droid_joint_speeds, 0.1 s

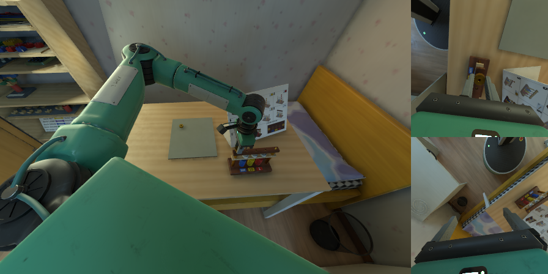R joints 7 113 20 120 -56 100 -144, 375 -419 463, 0 0 -100, 0 100 0, 110. L joints 96 28 -103 115 90 -79 28, 476 59 180, 0 1 -100, 85 53 0, 25. Torso joints 673. Base. Head 27 51. Camera 122 33 659, 56 29 -78, 45 -89 0

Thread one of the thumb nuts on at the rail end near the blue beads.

[0.00, 0.00, 0.00, 0.00, 0.00, 0.00, 0.00, 0.00, -0.05, 0.08, -0.01, 0.04, -0.08, 0.07, 0.33, 1.00, 0.000, 0.000, 0.000, 0.00, 0.00, 0.00]
